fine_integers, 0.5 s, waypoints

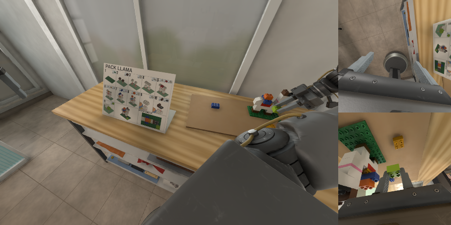R 98 -738 128, 44 28 -85, -54 84 0, 31. L 608 169 303, 0 0 -100, 0 -100 0, 110. Base. Head -39 43. Camera 114 -52 489, 57 -46 -68, -63 -78 0
9838,-73753,12754,-7337,24957,2049,3051,60797,16949,30251,31397,-2,55,11000,0,0,0,-6828,7502

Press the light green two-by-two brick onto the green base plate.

5315,-82559,8259,-7357,24995,2058,0,60843,16898,30233,31403,0,53,11000,-2,6,1,-6798,7498
